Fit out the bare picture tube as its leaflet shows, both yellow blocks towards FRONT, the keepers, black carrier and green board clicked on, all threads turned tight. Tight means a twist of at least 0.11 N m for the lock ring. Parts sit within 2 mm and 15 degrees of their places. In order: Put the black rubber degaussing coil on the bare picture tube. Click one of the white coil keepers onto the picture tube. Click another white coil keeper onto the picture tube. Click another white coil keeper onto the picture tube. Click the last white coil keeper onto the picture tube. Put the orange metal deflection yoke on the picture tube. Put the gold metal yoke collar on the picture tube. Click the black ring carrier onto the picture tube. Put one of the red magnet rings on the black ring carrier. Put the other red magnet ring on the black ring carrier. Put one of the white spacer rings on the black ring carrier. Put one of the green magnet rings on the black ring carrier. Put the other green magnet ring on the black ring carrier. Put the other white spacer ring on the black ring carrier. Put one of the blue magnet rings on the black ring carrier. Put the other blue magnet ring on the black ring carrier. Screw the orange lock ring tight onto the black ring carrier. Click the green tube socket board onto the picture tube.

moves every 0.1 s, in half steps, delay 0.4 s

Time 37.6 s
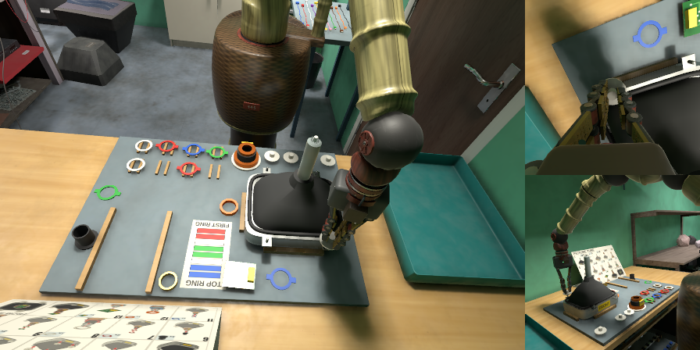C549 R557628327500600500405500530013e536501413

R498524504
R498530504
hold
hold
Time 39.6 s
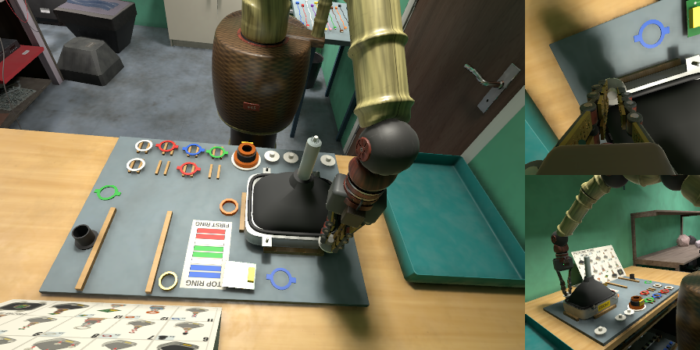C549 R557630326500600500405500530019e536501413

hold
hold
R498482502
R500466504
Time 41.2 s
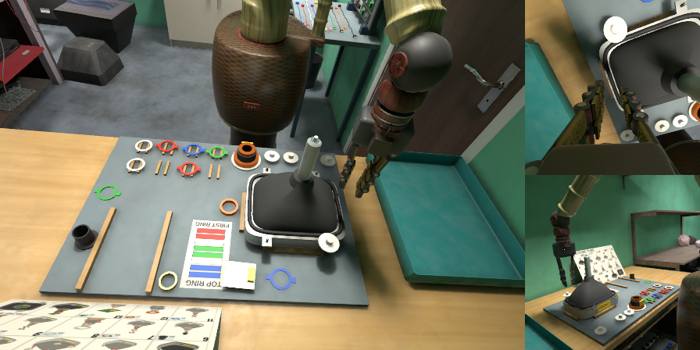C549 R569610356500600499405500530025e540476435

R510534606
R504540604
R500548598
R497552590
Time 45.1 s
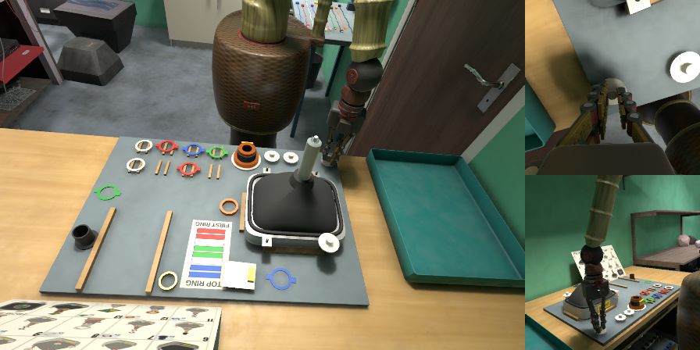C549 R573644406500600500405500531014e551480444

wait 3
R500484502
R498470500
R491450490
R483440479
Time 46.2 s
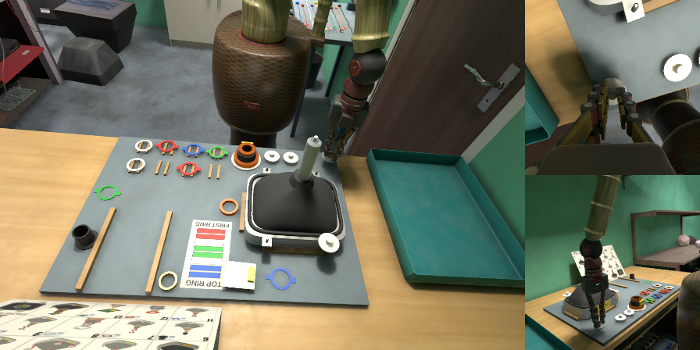C549 R572635403500600500405500530013e547474448

R458452438498500500500
R465462450
R476472463
R483482477
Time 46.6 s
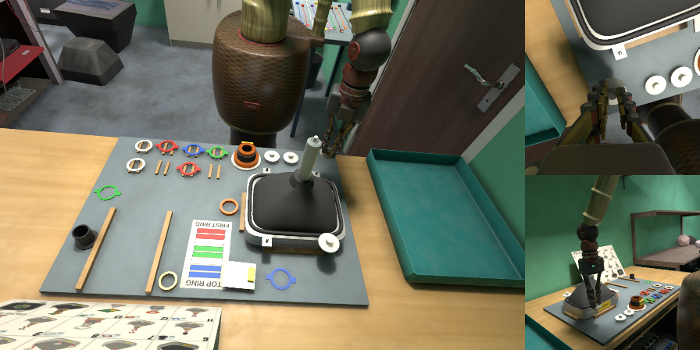C549 R563622390500600501405500530013e539469448

R491490488
hold
hold
hold
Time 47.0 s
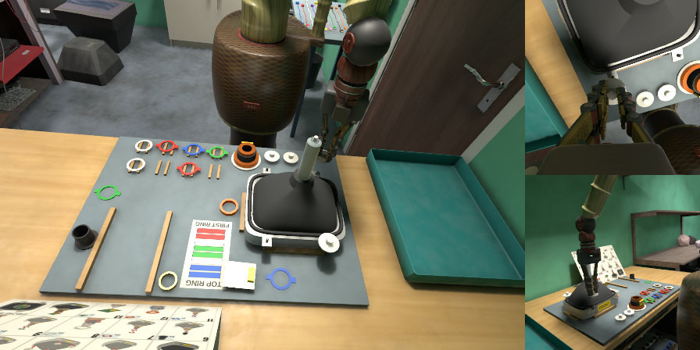C549 R558616381500600500405500530013e535468447

hold
R500510504
R500522504
R500534504
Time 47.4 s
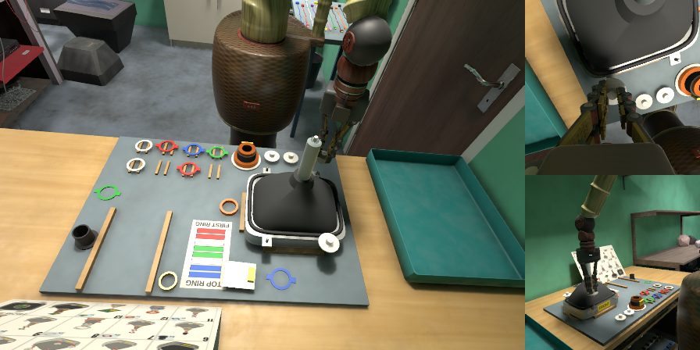C549 R557616380500600500405500530013e535468447

R498536502
R498530502
R498520502
R498514502
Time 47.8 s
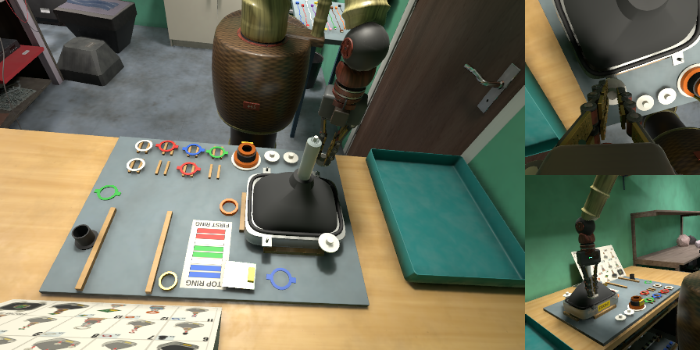C549 R558621380500600500405500530013e536470444

R498512502
hold
hold
hold
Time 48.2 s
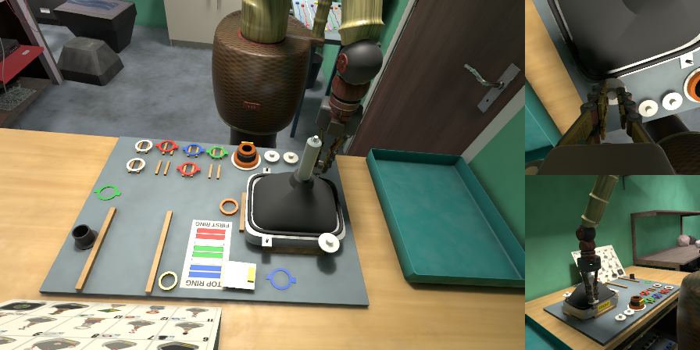C549 R558627381500600500405500530013e537473441

R498504502
R498510502
R498514502
R498514502
R500516502
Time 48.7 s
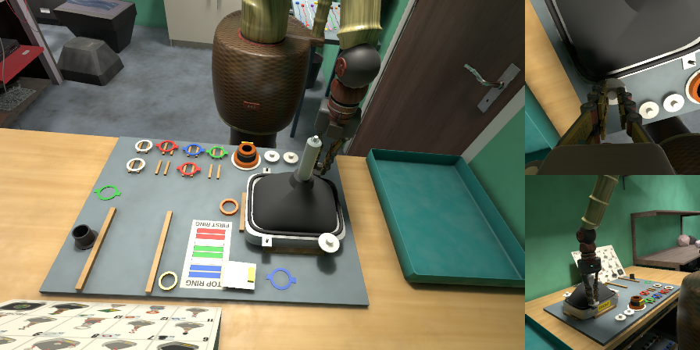C549 R557628380500600500405500530013e537474440

R500522502
R500528502
R500532502
R500530502
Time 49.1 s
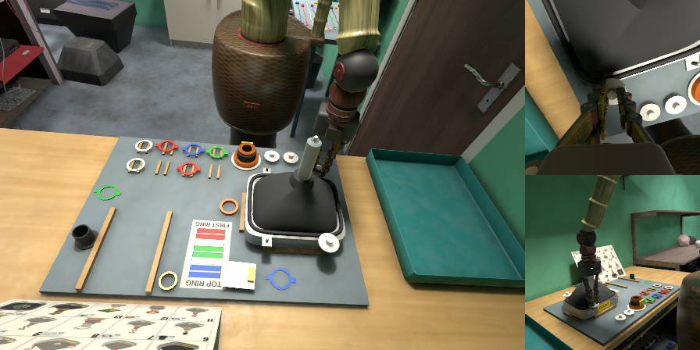C549 R557630380500600500405500530013e537476439

hold
hold
R500516502
R500506502
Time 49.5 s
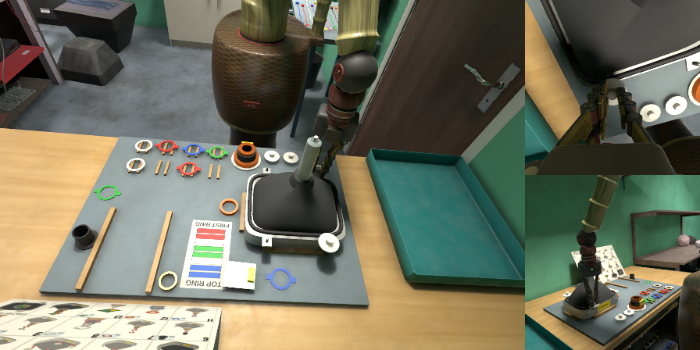C549 R557631380500600500405500530014e538477438

R500498502
R500494502
R500492502
Re505496486
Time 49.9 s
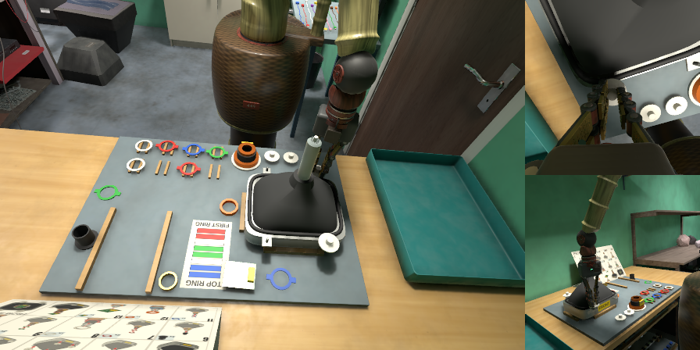C549 R557631380500600500405500530013e538477438

hold
R500492500
R500492500500500500512
hold
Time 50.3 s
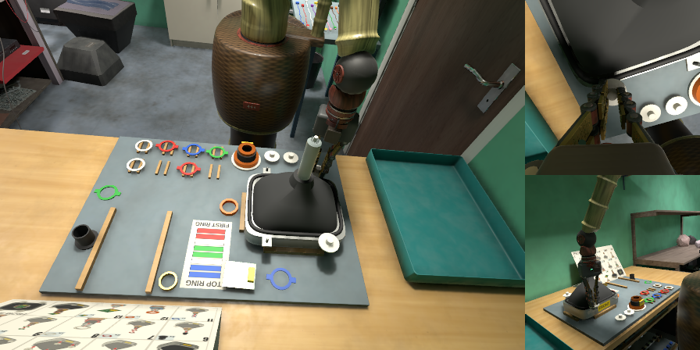C549 R557631380500600500405500530013e538476438

hold
hold
hold
hold
hold
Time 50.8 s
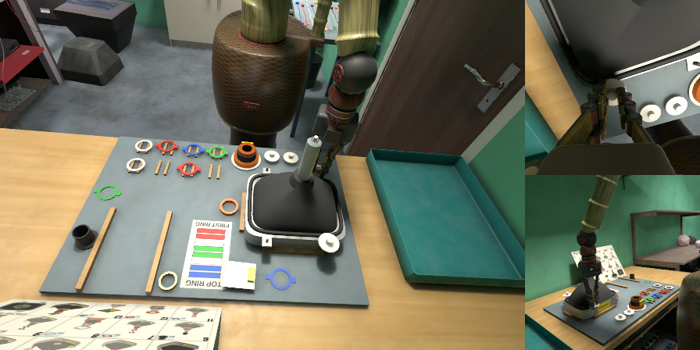C549 R557631380500600500405500530016e538475438

hold
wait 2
R498496504
hold
hold
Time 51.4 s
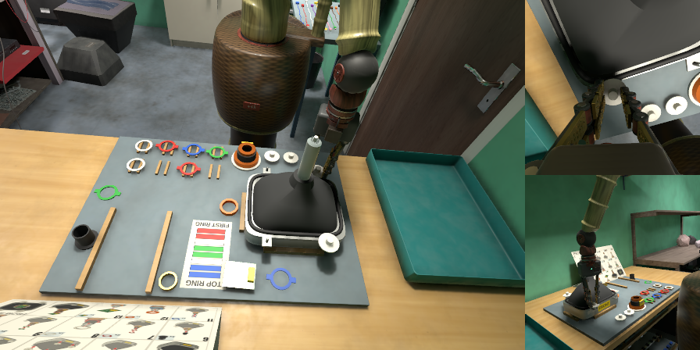C549 R558630380500600500405500530026e538475438

hold
R498486502
R498474504
R494460508
R491456515
R484462529
R473476546
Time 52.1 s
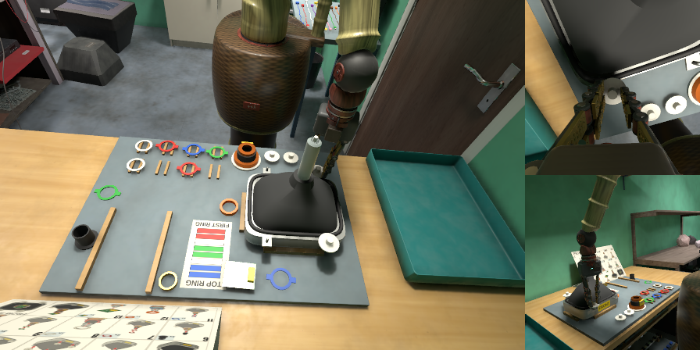C549 R557629380500600500405500530026e537474440

R464496564
R458512575
R456530577
R460540568
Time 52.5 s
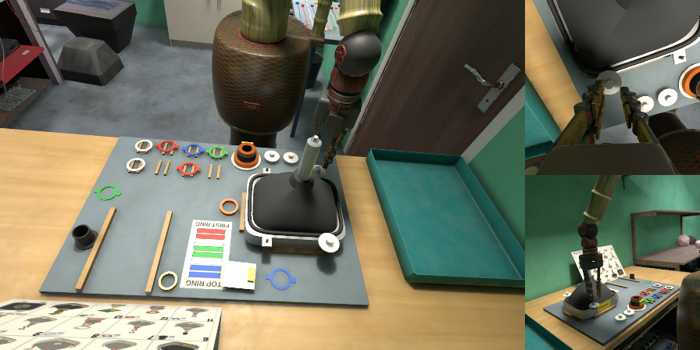C549 R555622385500600500405500530026e534468447

R469546554
R480544537e502522474
R489534521e506522472
R495524510e507518478
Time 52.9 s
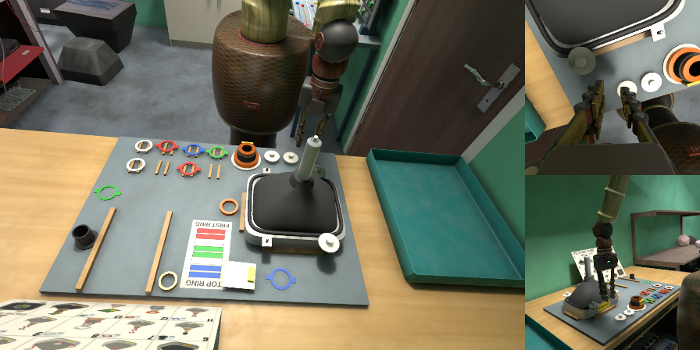C549 R547626400500600500405500530026e531466451

R496512506e503514488
Re504508494
hold
hold
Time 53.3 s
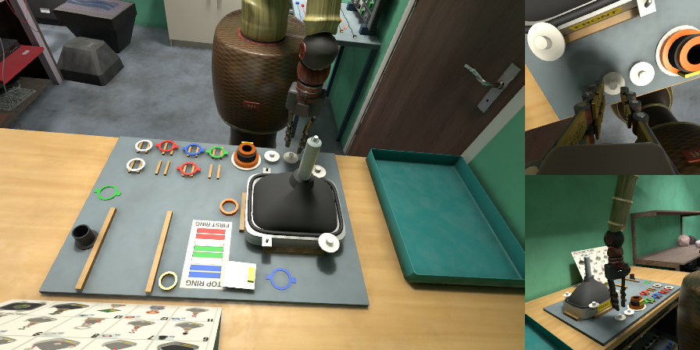C549 R543635406500600500405500530026e531470446

R500496500
hold
R500496500
R500496500
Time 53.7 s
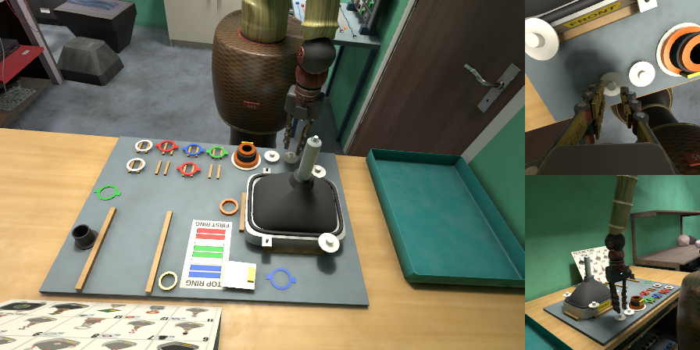C549 R543636407500600500405500530026e531470446

hold
hold
hold
R498508502
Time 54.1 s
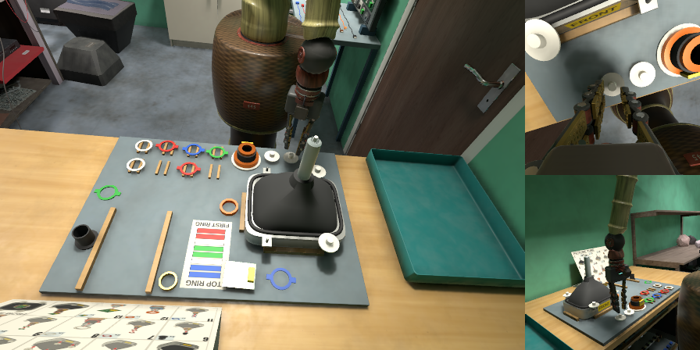C549 R543636406500600500405500530026e531470446

R498518502
R500528502
R500528500
R498524502
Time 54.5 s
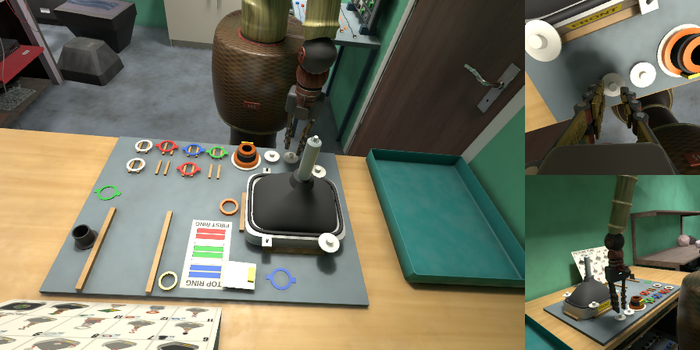C549 R543637406500600500405500530026e532471446

R498516502
hold
hold
hold
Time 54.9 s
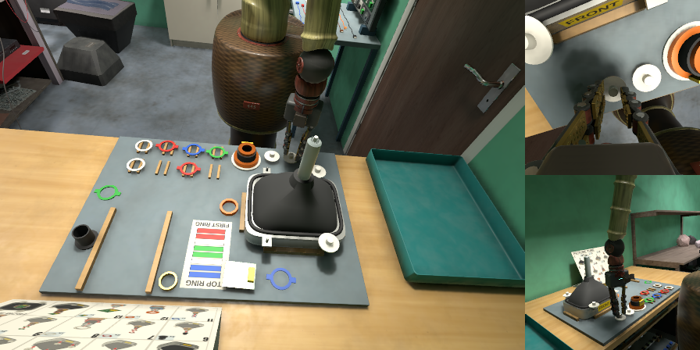C549 R543643406500600500405500530026e533475441

R498498502500500500482
hold
hold
hold
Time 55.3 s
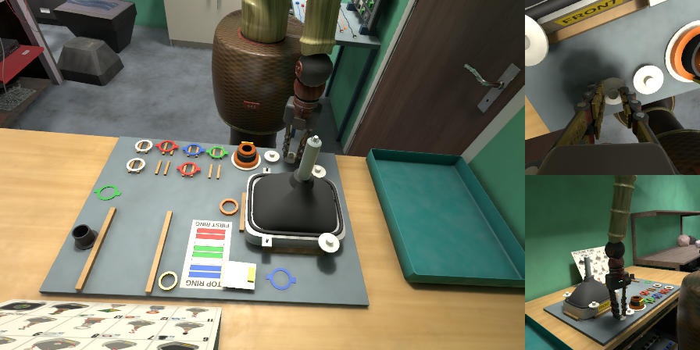C549 R543644406500600500405500530026e533476441

hold
hold
hold
hold
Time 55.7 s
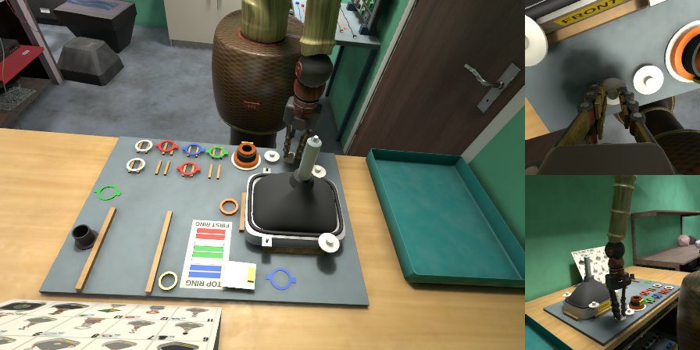C549 R543644406500600500405500530014e533476441

hold
hold
hold
hold
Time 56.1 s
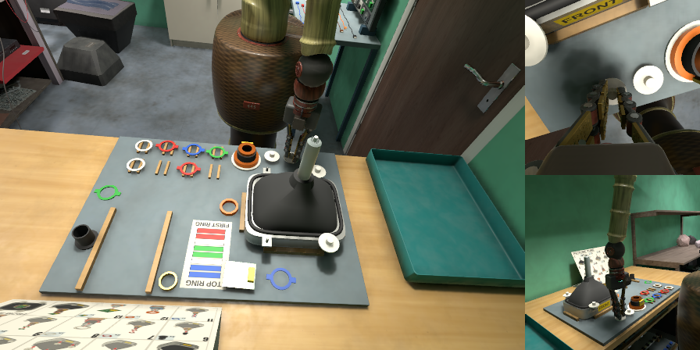C549 R543644406500600500405500530013e533476441

R498496504
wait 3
R498484502
R498466500
R494444492
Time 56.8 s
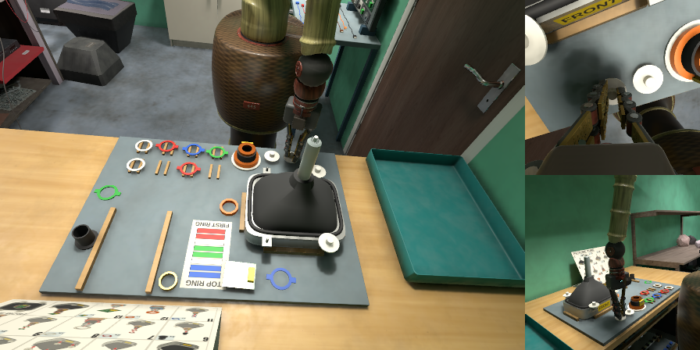C549 R543644406500600500405500530013e533476441

R485428485
R470420468
R455422451
R442432433
